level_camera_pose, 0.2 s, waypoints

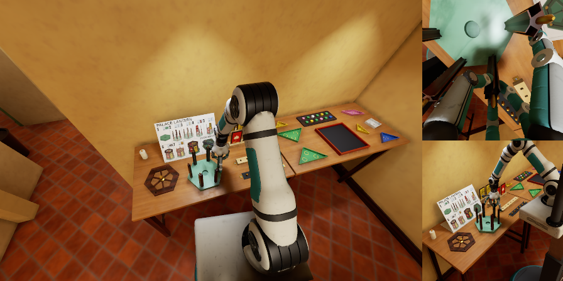R 56 829 554, 0 100 0, 95 0 32, 8, tips 0 -11 146, 89 -29 145, 7 10 146, -7 10 146, -89 -29 145. Base. Camera 1816, 0 76 64, 100 0 0
R514707389500600500595500532008t500500500i500500500m500500500r500500500l500500500 B500500500

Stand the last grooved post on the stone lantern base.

R514708389500600500595500532000t500518488m491487490r510486489l501500501
